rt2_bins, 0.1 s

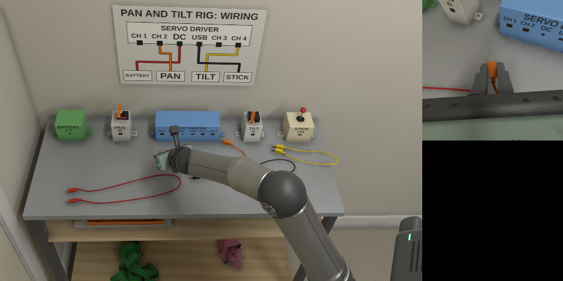R 694 -83 68, 68 -30 -67, -41 -91 0, 14. Camera 88 599 1154, 36 -57 -74, -80 -60 7

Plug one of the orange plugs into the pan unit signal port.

0 143 140 132 128 127 114 238
